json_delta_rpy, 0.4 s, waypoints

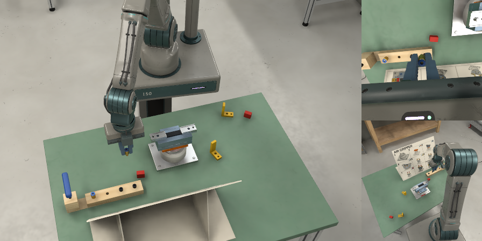R 503 -175 157, 1 0 -100, -11 99 0, 13. Base. Camera 1357 -195 1292, -63 14 -76, 19 98 3

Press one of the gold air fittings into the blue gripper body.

{"arm": {"position": {"x": -85.8, "y": 105.7, "z": 21.9}, "rotation": {"roll": 0.2, "pitch": 0.4, "yaw": 0.0}, "grip": 0.00}}
